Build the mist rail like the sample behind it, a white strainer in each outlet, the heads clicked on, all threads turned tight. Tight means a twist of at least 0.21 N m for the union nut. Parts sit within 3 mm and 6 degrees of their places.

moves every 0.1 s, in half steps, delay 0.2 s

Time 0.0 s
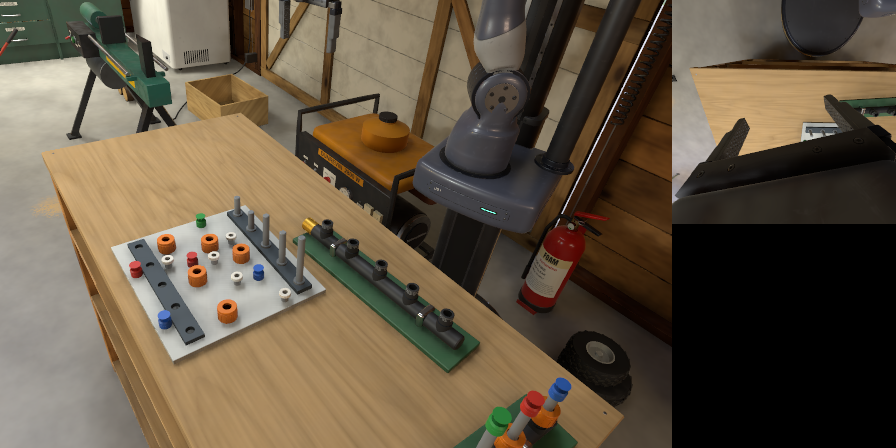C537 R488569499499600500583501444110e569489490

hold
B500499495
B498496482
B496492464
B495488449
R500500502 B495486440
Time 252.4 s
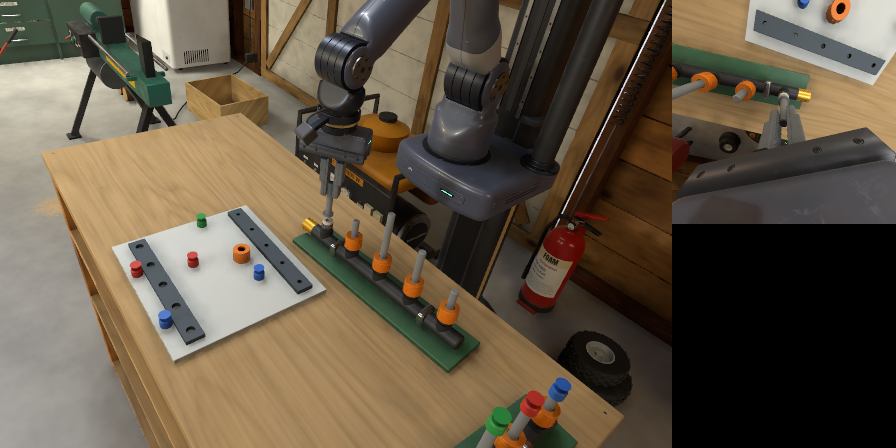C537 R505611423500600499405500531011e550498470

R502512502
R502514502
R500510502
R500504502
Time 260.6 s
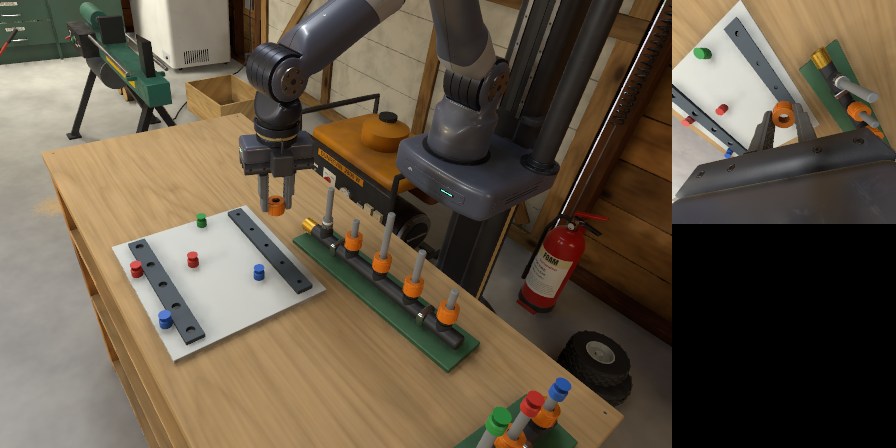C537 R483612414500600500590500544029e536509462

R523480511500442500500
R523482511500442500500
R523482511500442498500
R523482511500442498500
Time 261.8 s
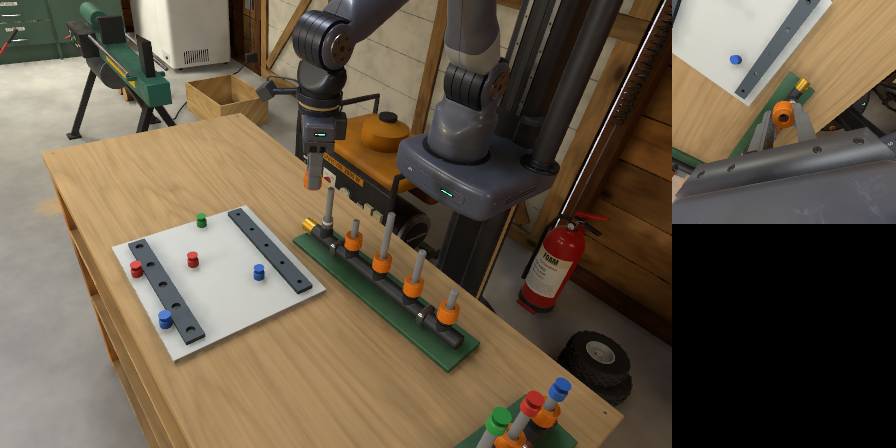C537 R499602420500600500479500598029e550498471

R525496511500454500500
R523500511498466500500
R517508510498480500500
R509510507500494500500
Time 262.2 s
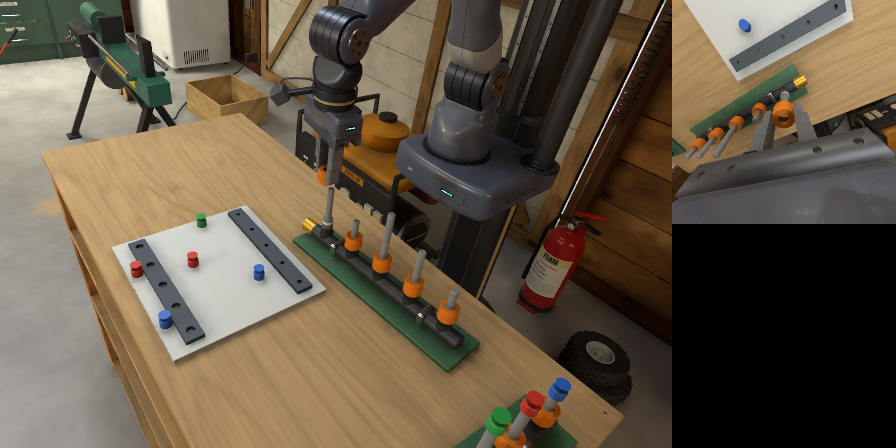C537 R504601422500600500447500585029e553496473

R504508503
hold
hold
hold
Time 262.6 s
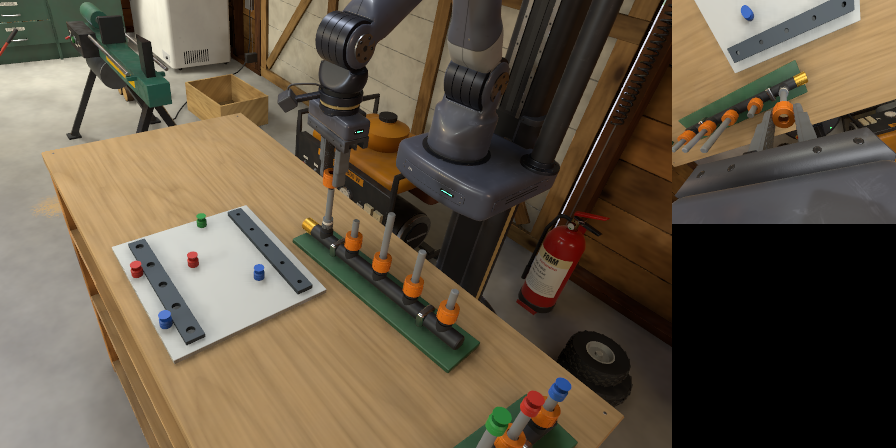C537 R505603423500600500444500583029e553496473

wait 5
R502506502
R502516502
R500526500
R500530500
R502528502
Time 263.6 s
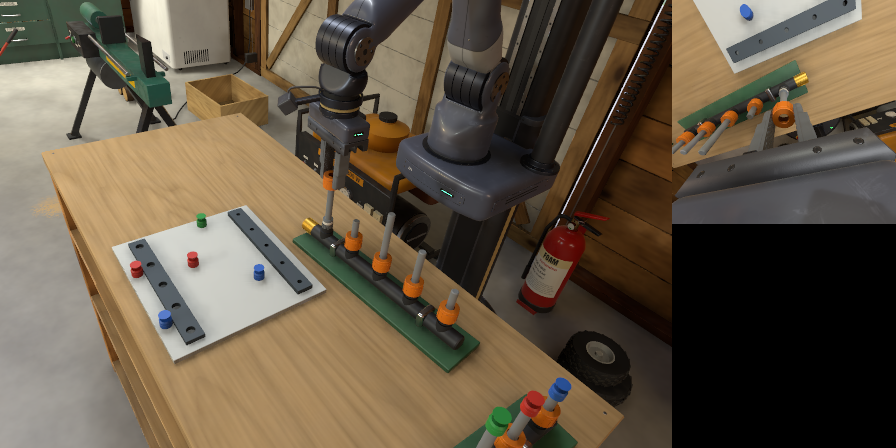C537 R505605423500600500445500583029e552497472

R502520502
R500510502
hold
hold
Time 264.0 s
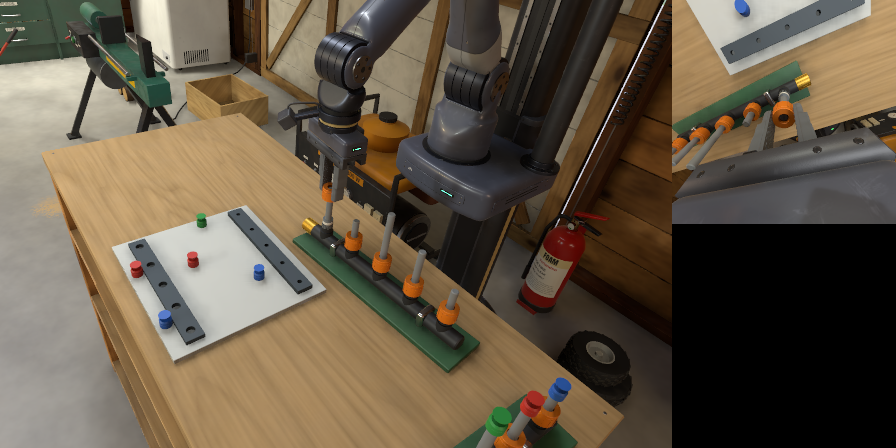C537 R505611423500600500445500583029e550498470

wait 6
R502522502
R502544502
R500552502
R500546502
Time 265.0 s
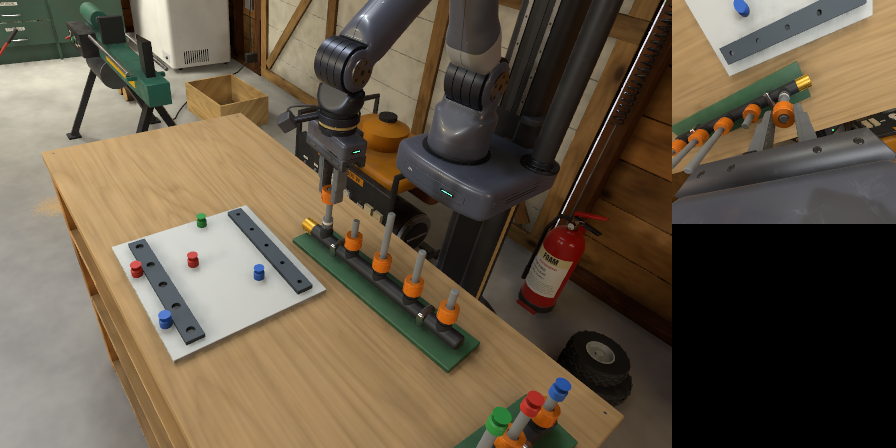C537 R506614423500600500445500583029e548500468

R500534502
R500518502
R502512502
R502510502
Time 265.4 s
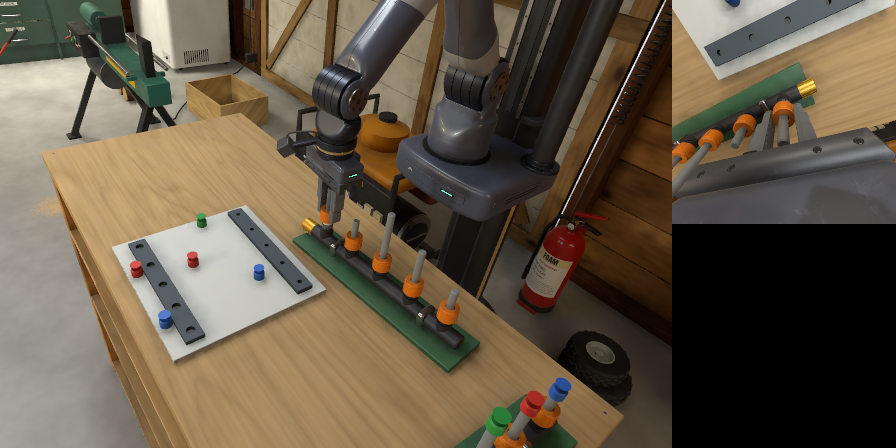C537 R505623423500600500445500583029e545503464

hold
R500502500
hold
hold
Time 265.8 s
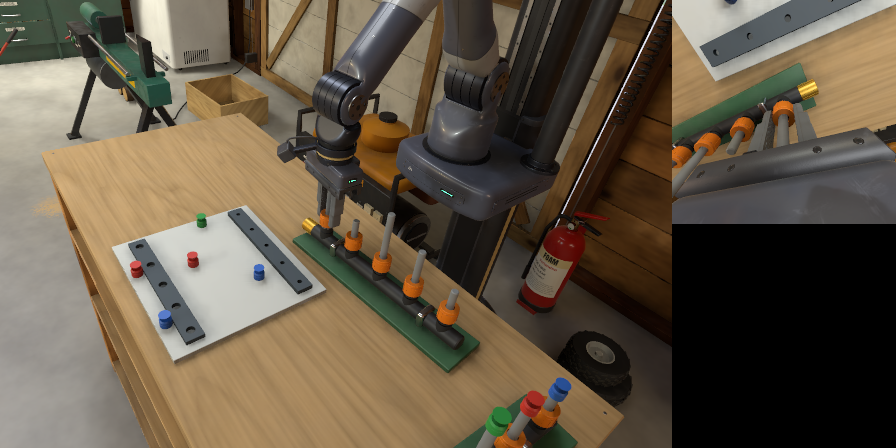C537 R506625423500600500445500583029e544503464

R500502500500546500500
R500502500500592500500
R500502502500610502500
R500502502500612502500
R500502502502614500500
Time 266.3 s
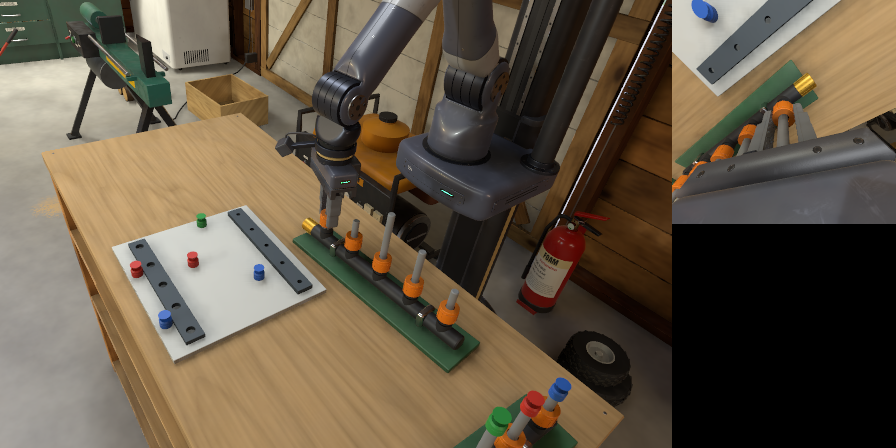C537 R506625423500600500484500599029e544503464

R500502502502612500500
R500502502500612500500
R500502502502612500500
R500502502502612500500
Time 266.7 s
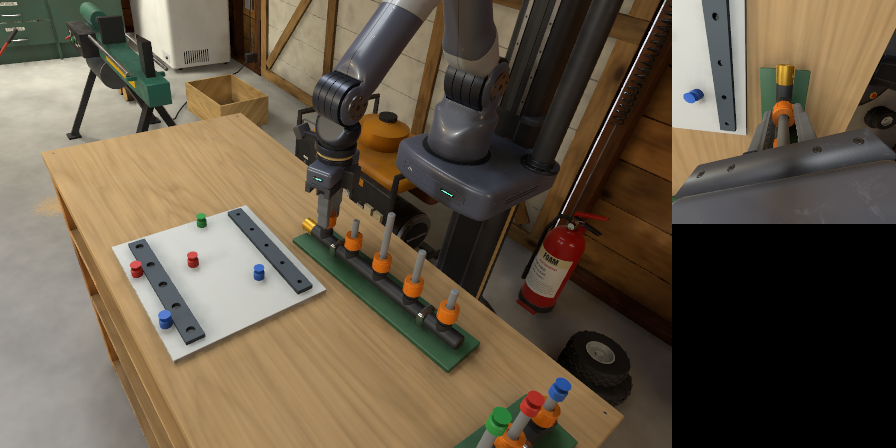C537 R506625423500600500563500578029e544503464

R500502502500612500500
R500502502500614500500
R502502502502614500500
R502502502502612500500
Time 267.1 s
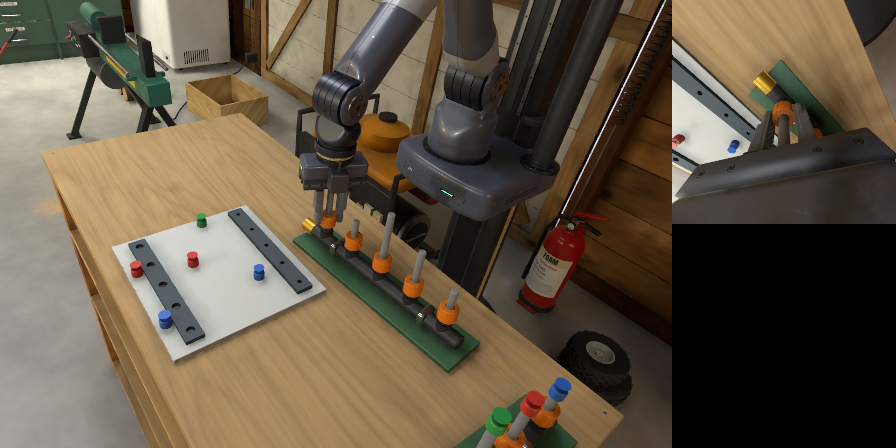C537 R505625423500600500600500505029e544503464

R502502502502612500500
R502502502502614500500
R502502502502614500500
R502502502502612500500
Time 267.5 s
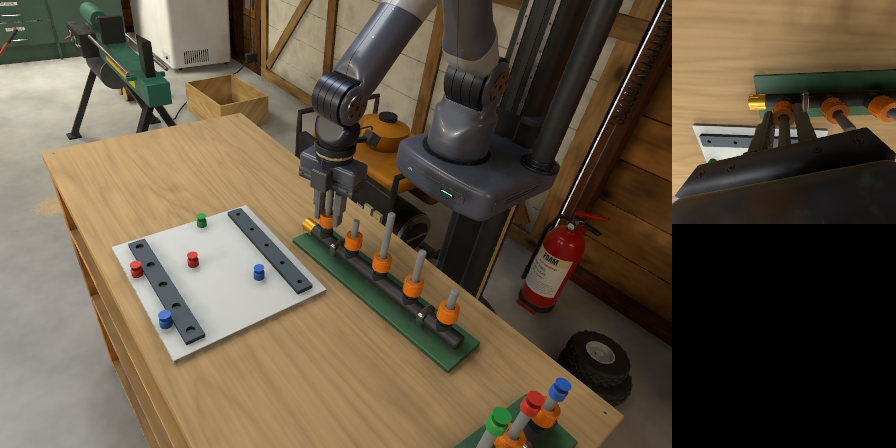C537 R505625423500600500571500429029e544504464

R502502502502612500500
R502502502502612500500
R502502500502612500500
R502502500502614500500
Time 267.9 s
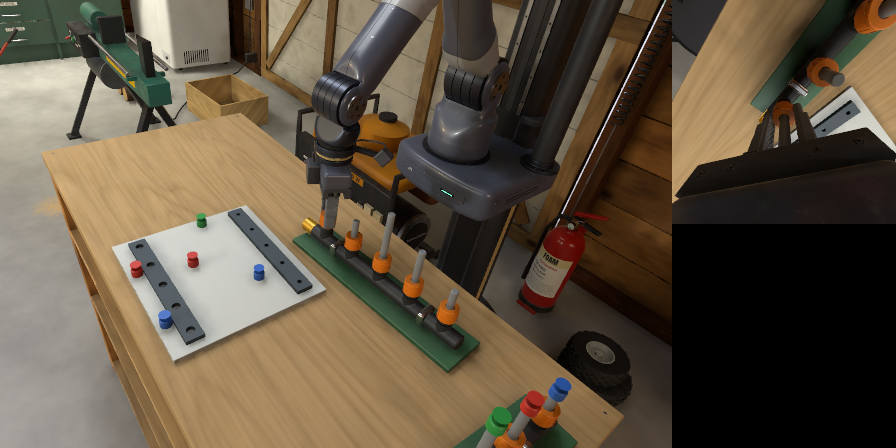C537 R505625423500600499495499400029e544504464

R502502500502612500500
R502502500502612500500
R502502500500612500500
R500502500500614500500
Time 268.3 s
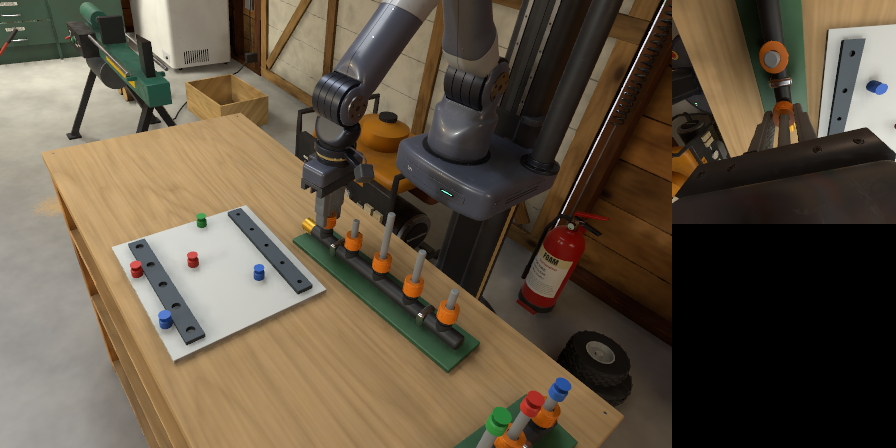C537 R505625423500600500423500437029e544504464

R500502500500612500500
R500502500500612500500
R500502500500606500500
R500502500500566500500
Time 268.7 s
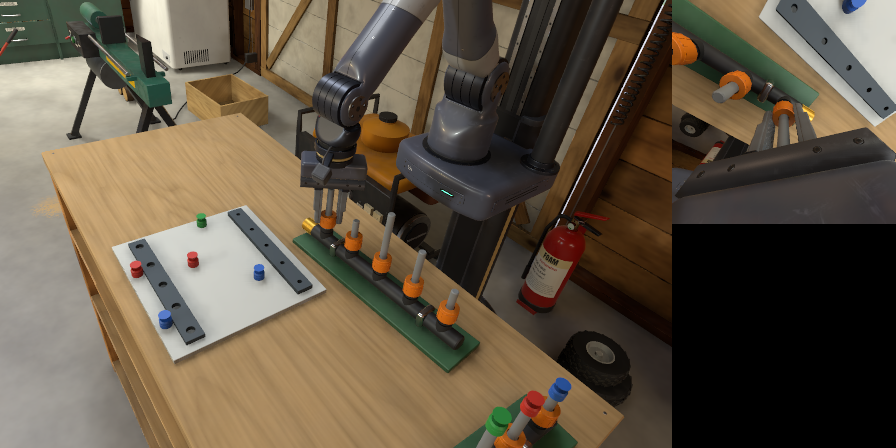C537 R505625423500600500401500515029e544504464

R500502500500524500500
hold
hold
R500502500500500500510
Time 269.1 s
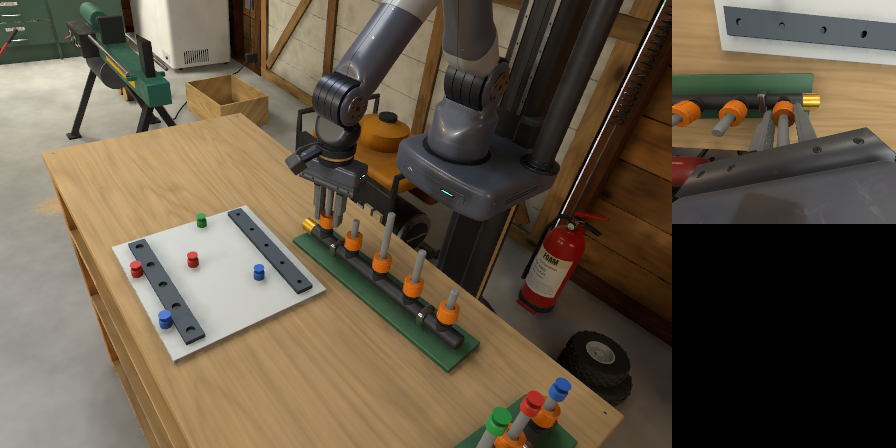C537 R506625423500600500415500552029e544504464

R500502500500500500508
R500500502
hold
R502498502500494500500
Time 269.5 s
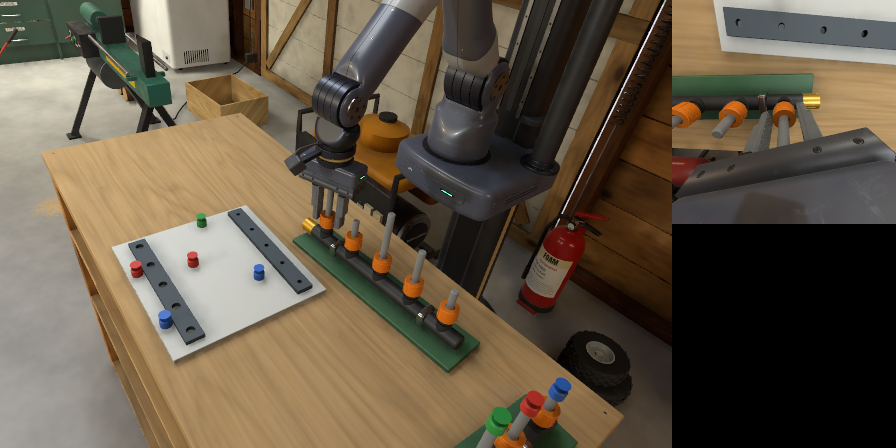C537 R505626423500600500415500552037e544504464

R502498502500454500500
R500498502500412500500
R500498502500392500500
R500498500500390500500
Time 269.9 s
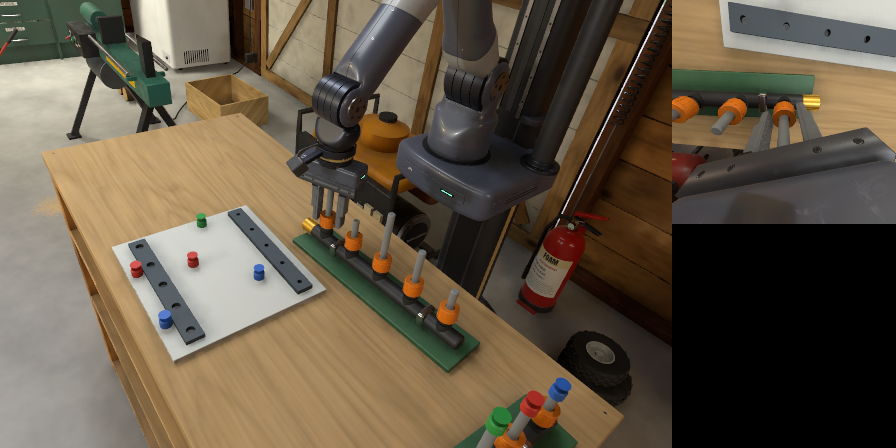C537 R506626423500600500405500531037e544504464

R502498500498388500500
R502498502498388498500
R500498502500388498500
R500498502500388500500
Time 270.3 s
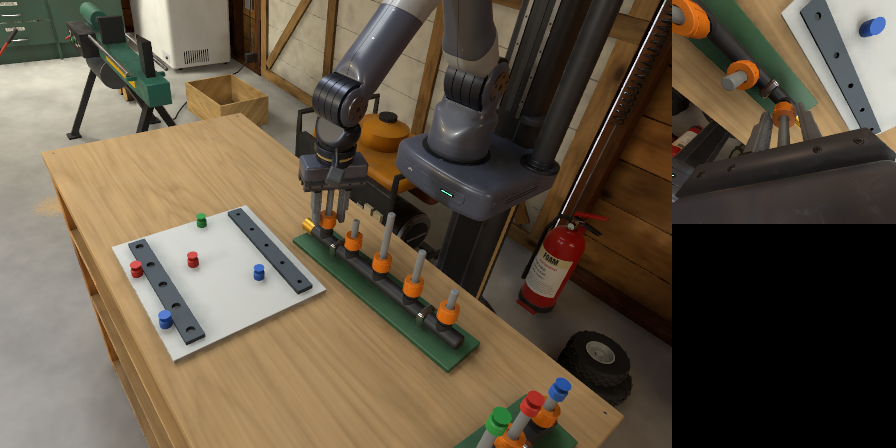C537 R506625423500600500413500451037e544504464

R500498502498390500500
R500498502498388500500
R500500502500390500500
R502500502500388500500
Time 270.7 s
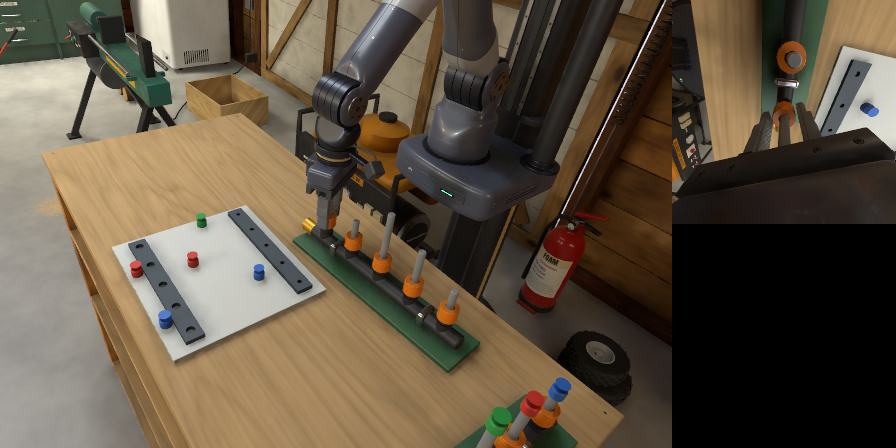C537 R505625423500600500478500402037e544504464

R502500500500388500500
R500498502500388500500
R500498502500390498500
R500498502500388498500
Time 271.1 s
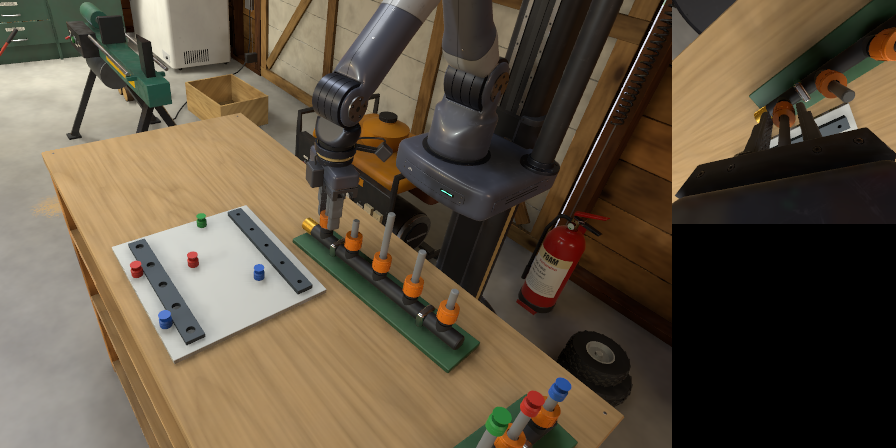C537 R506625423500600500558500418037e544504464

R500500502498388500500
R502500502498390500500
R502498502500390500500
R500498500500388500500
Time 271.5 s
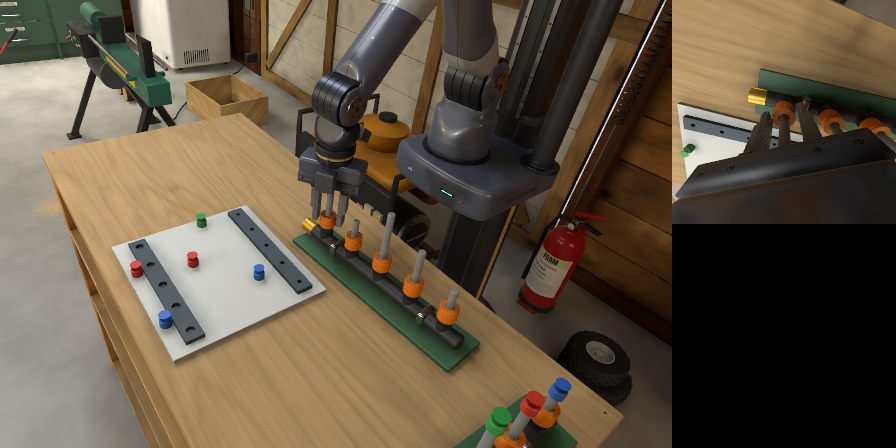C537 R505625423500600500599500489037e544504464

R500498500500388500500
R500500502500388500500
R502500502498388500500
R502500502498388498500
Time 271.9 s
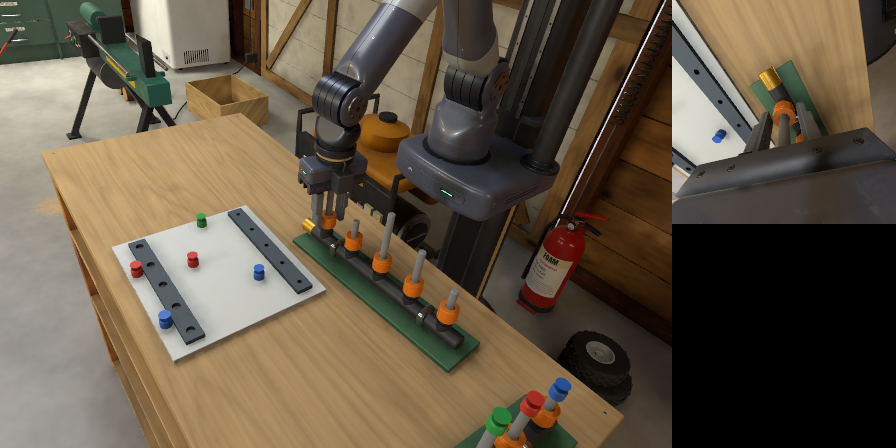C537 R505625423500600500575500566037e544504464

R500498502500390500500
R500498502500390500500
R502498502500388500500
R500500502498396500500
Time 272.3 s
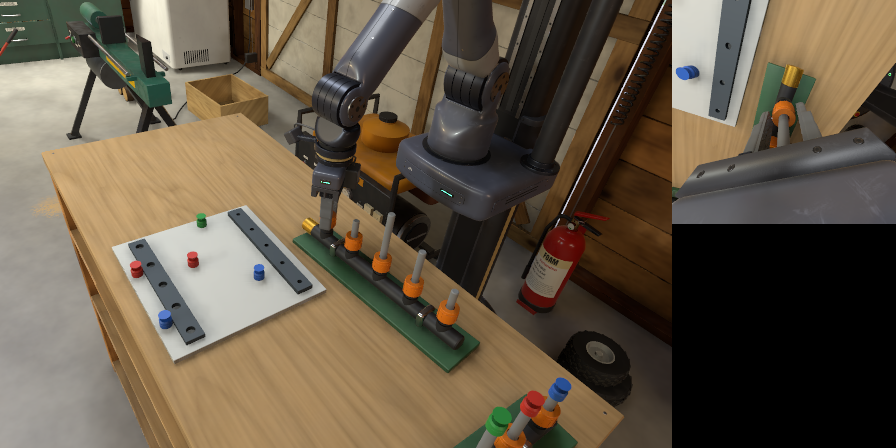C537 R505625423500600500501500600037e544504464

R500500502498436500500
R500498502500478500500
hold
hold
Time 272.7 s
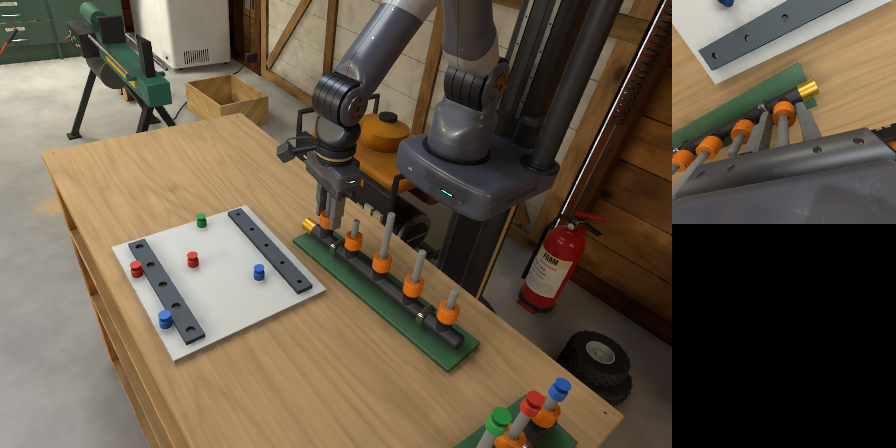C537 R505625423500600500445500583037e544504464

R502500502500500500463
hold
hold
hold
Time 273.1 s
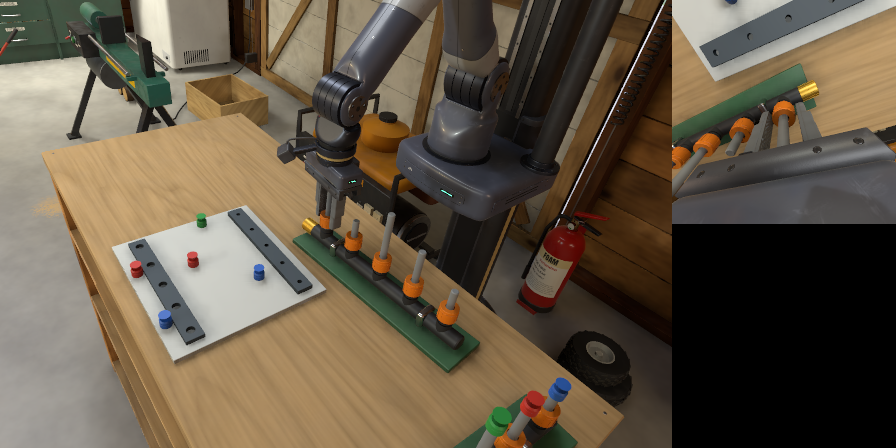C537 R506625423500600500444500583029e544504464

hold
hold
R500500500500546500500
R500500500500594500500
R500500500500612500500
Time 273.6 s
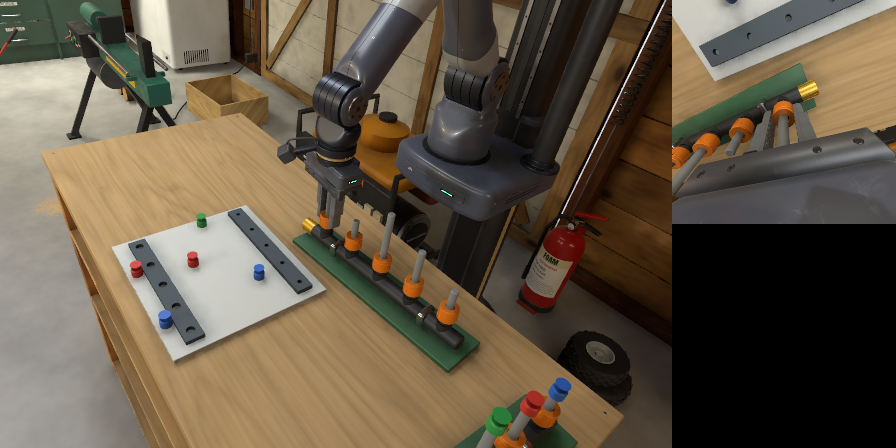C537 R506625423500600500455500589028e544504464

R500500502500612500500
R500502502500610500500
R500502502502612500500
R500502502502612500500
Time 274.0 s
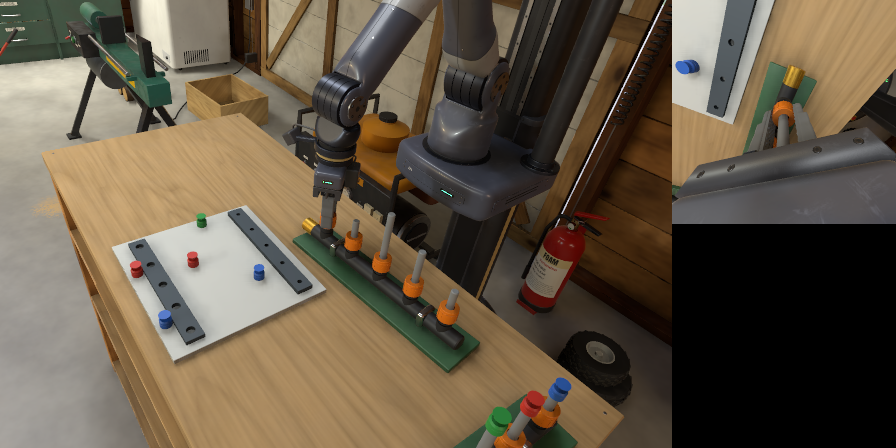C537 R506625423500600500536500593028e544504464

R500502502502612500500
R500502502502612500500
R500502502502610500500
R500502502502610500500
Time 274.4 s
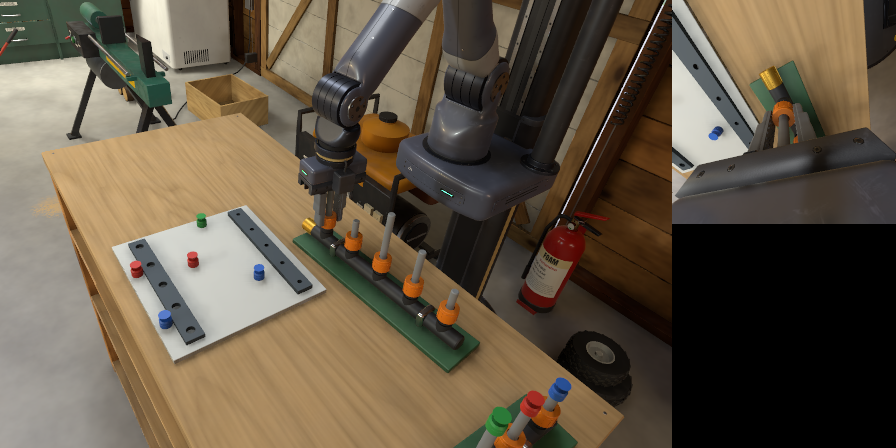C537 R505625423500600499594500535028e544504464

R500502502502612500500
R500502502502612500500
R500502502502612498500
R500502502502612498500
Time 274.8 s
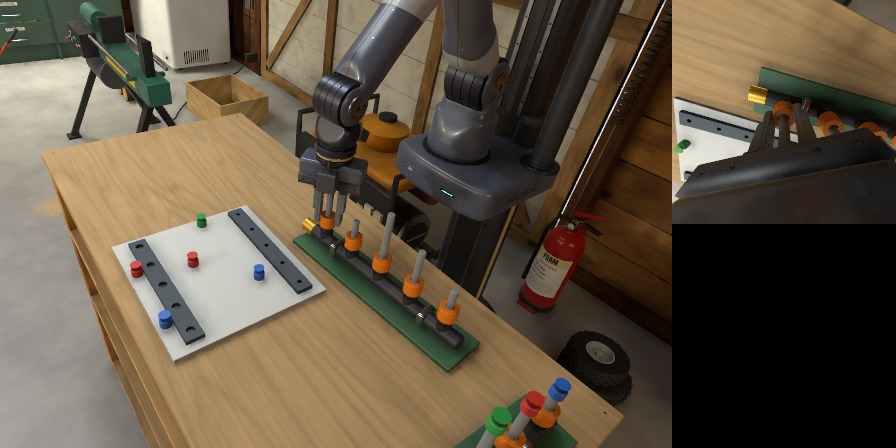C537 R505626423500600499589500455028e544504464

R502502502502612500500
R502502502502612500500
R502502502502610500500
R502502502502612500500
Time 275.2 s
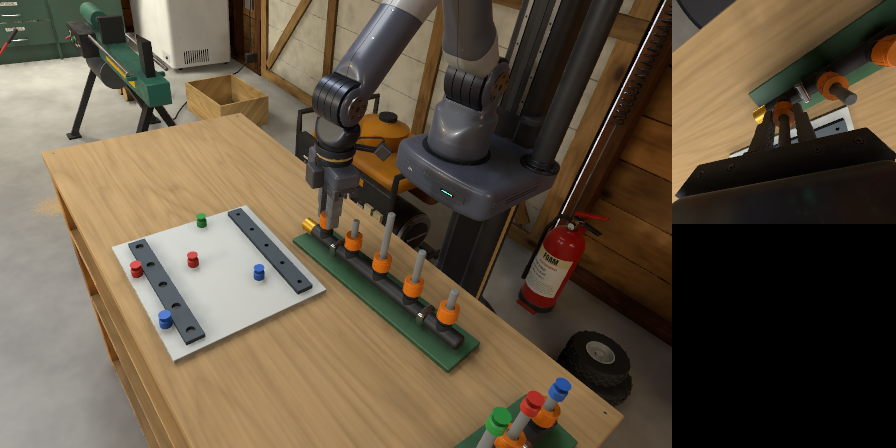C537 R505626423500600500525500403028e544504464

R502502502502612500500
R502502502502612500500
R502502502502612500500
R502502502502610500500
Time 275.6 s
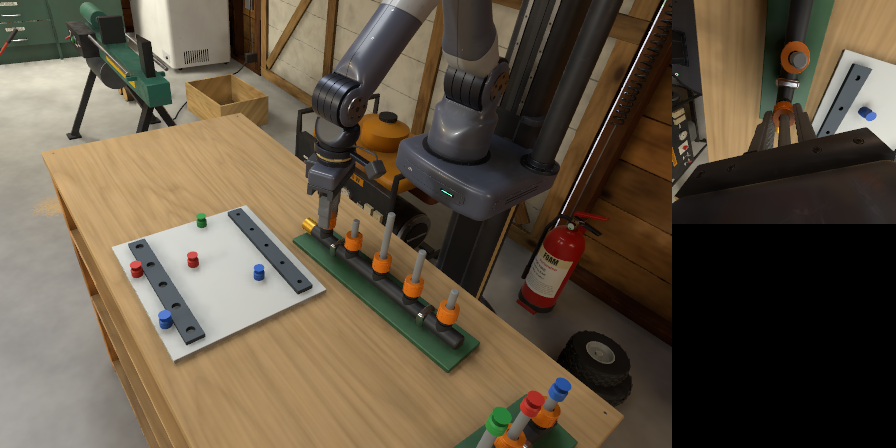C537 R505626423500600499445500417028e544504464

R502502502502610500500
R502502502502612500500
R502502502502612498500
R502502502502612498500
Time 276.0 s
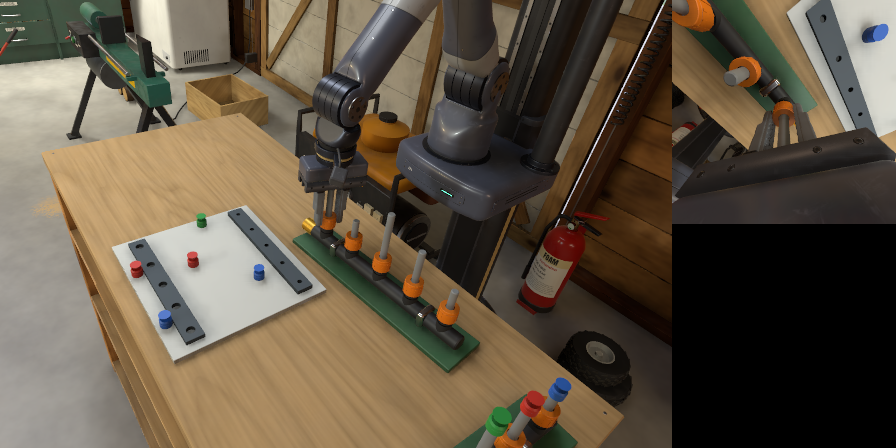C537 R505626423500600499401499485028e544504464

R502502502502604500500
R502502502500564498500
R502502502500524498500
hold
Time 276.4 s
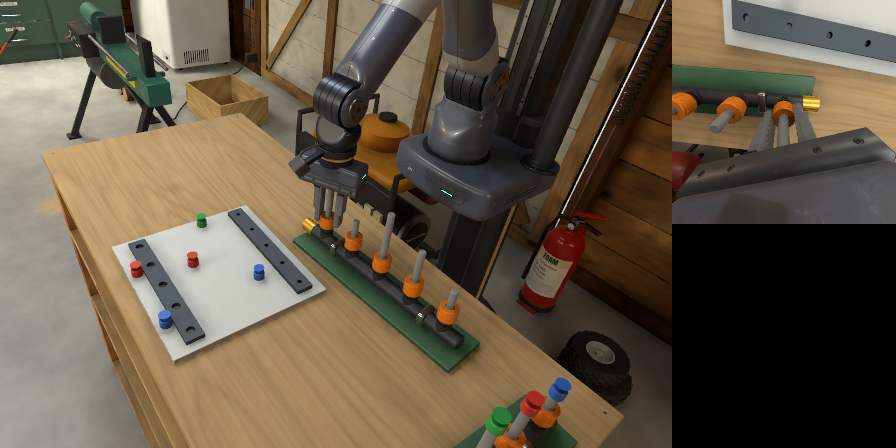C537 R505626423500600499414500551028e544504464

hold
R502500502500498498510
R502500502500498498509
R500500500
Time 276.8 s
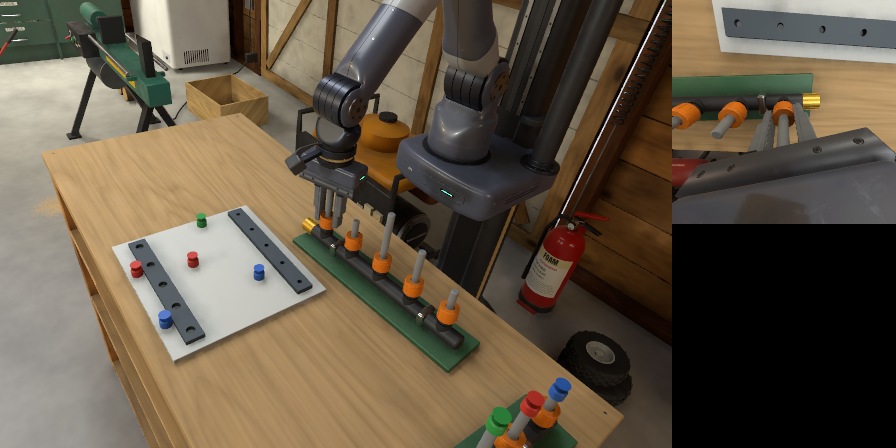C537 R506626423500600500415500553032e544504464

R500500500500500500500
R500500502500492500500
R502498502500454500500
R500498502500412500500
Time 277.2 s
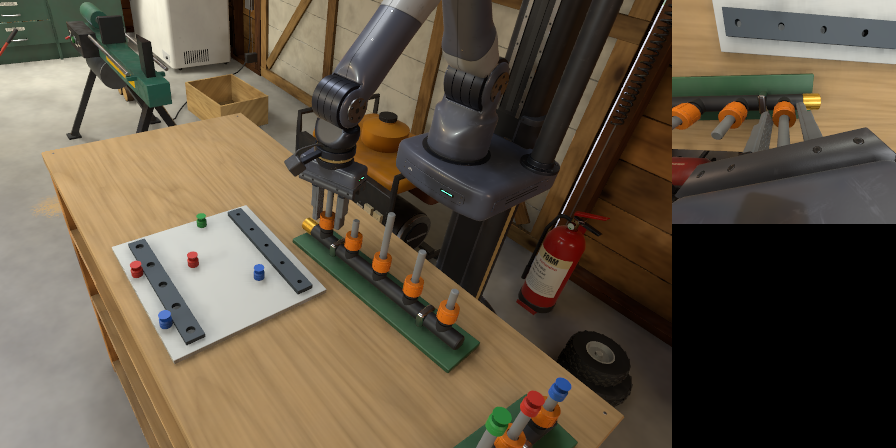C537 R506626423500600500414500551037e544504463

R500498502500392500500
R500498502500388500500
R502498502498388500500
R502498502498388498500
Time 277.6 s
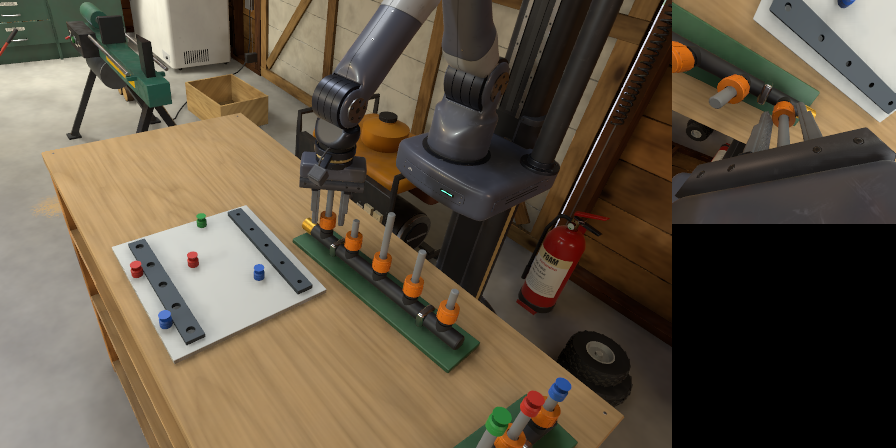C537 R505626423500600500402500480037e544504463

R500498502500388498500
R500500500500388500500
R500500500498390500500
R500498502498388500500
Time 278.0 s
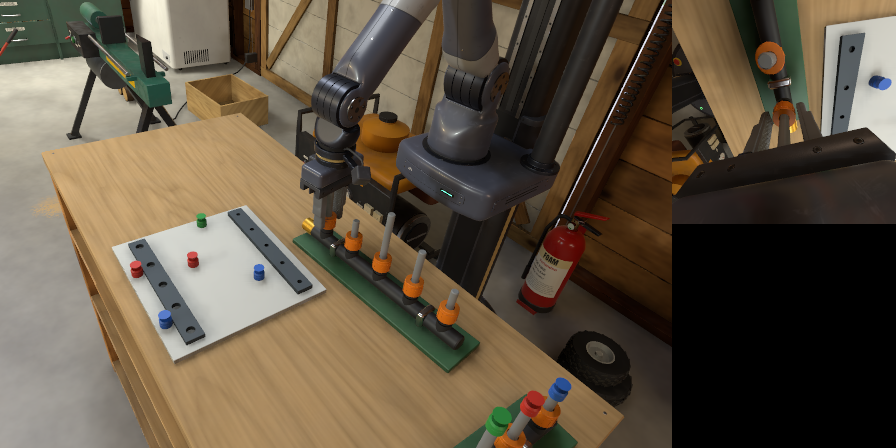C537 R505626423500600500449500414037e544504463

R500498502500390500500
R502500502500390500500
R502500502500390500500
R500498502500388500500
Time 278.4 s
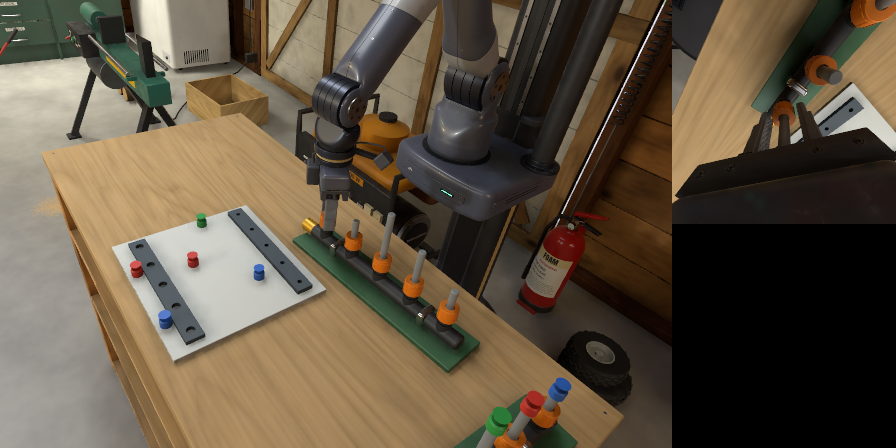C537 R505626423500600500530500405037e544504463

R500498502500388498500
R500498502500388498500
R500500502498390500500
R502500502498388500500
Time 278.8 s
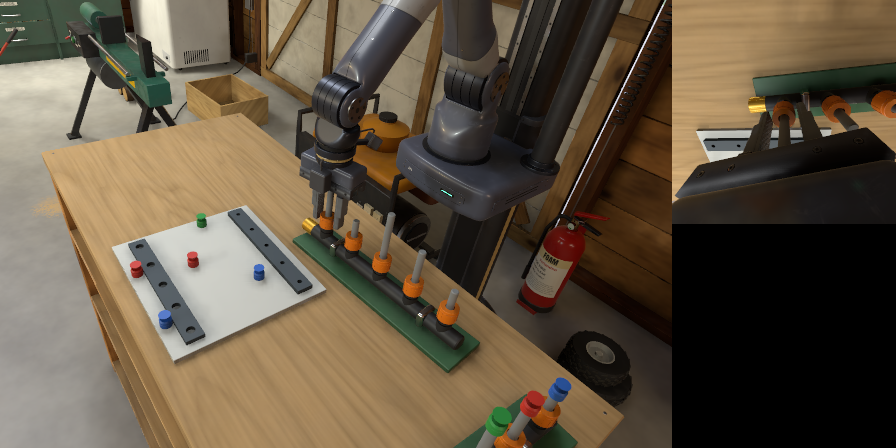C537 R505626423500600501591500458037e544504463

R502498502500390500500
R500498500500388500500
R500498500500388500500
R502500502500390500500
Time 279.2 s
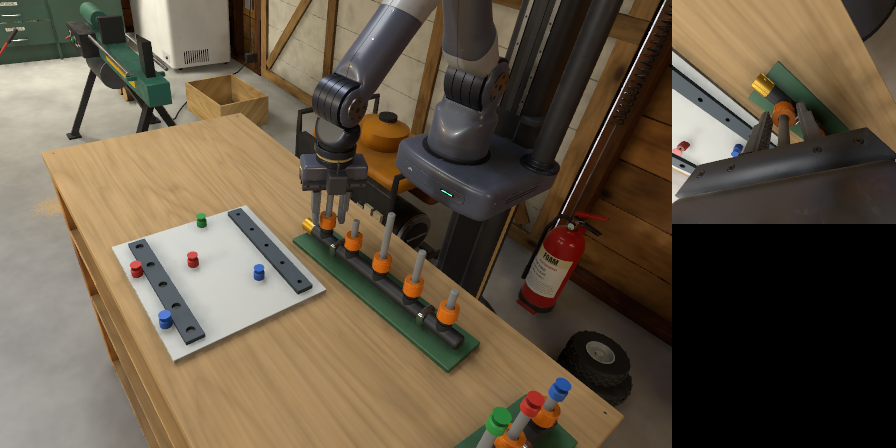C537 R505626423500600500592500540037e544504463

R502500502498390500500
R500498502498388500500
R500498502500388500500
R500498502500390500500
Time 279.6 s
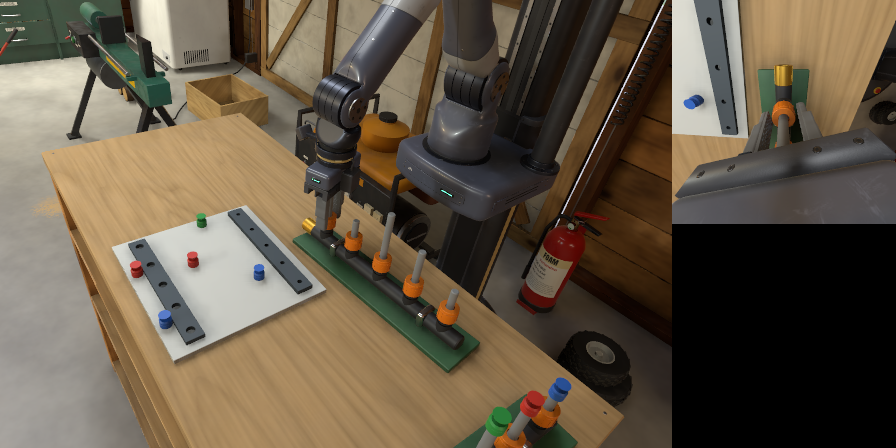C537 R506626423500600500532500595037e544504464

R500500502500388498500
R500500502500396500500
R502500502498434500500
R502498502
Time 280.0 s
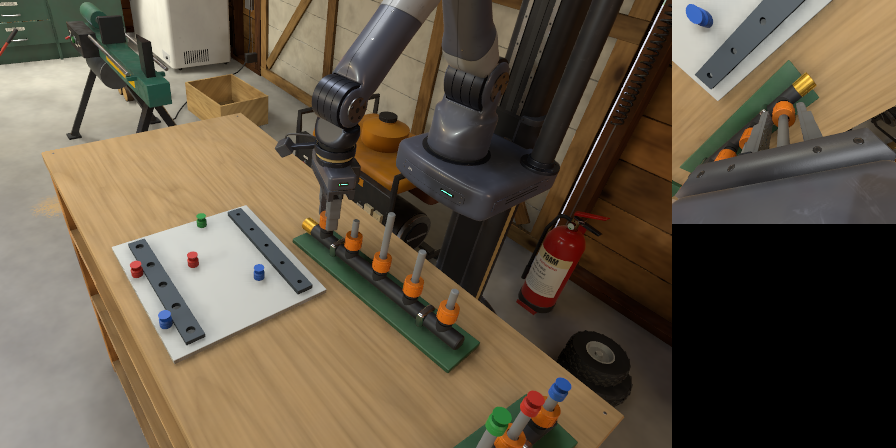C537 R505626423500600500453500588037e544504463

hold
hold
R500498500500500500463
hold
hold
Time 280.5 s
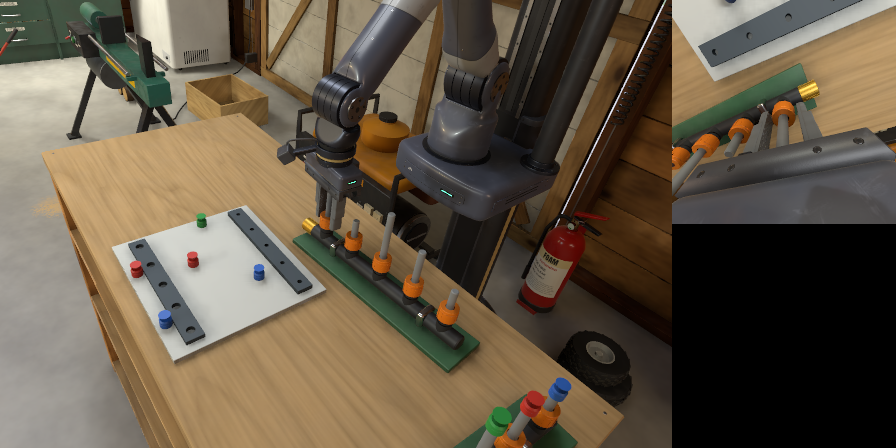C537 R505626423500600500444500583037e544504464

hold
hold
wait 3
R502500502500546500500
R500500502500594500500
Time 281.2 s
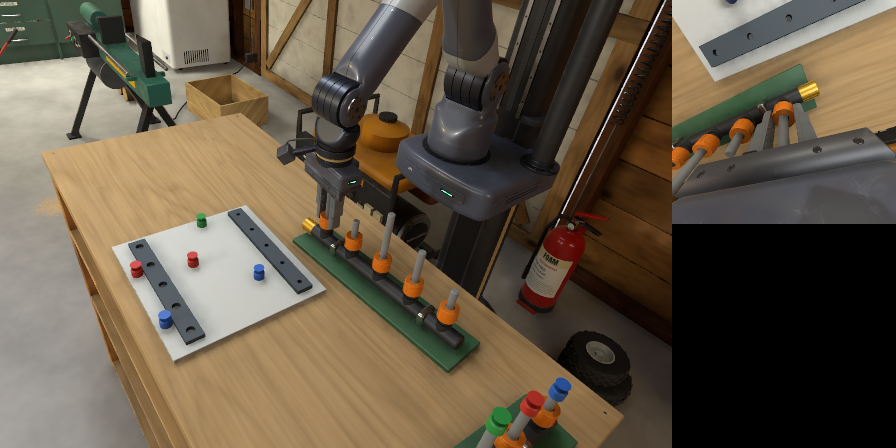C537 R505626423500600500444500583029e544504464

R500502502502610500500
R500502502502610500500
R500502502502612500500
R500502502502612500500
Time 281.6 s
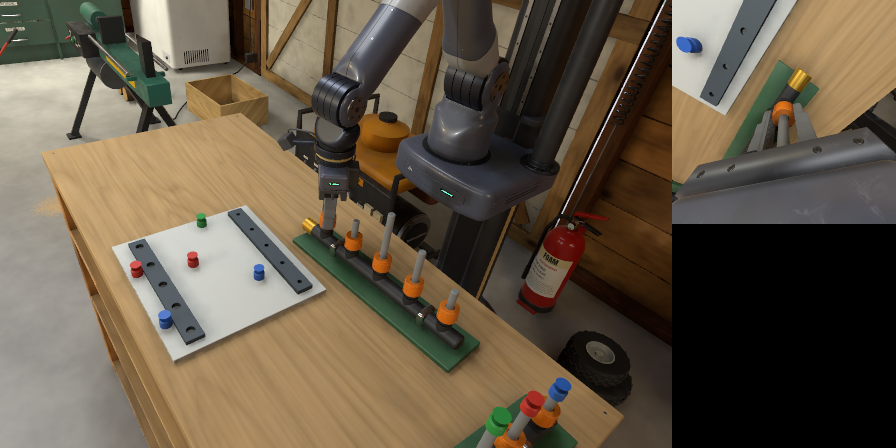C537 R505626423500600499516501599029e544504464

R502502502502612500500
R502502502502612500500
R502502502502610500500
R502502502502612500500
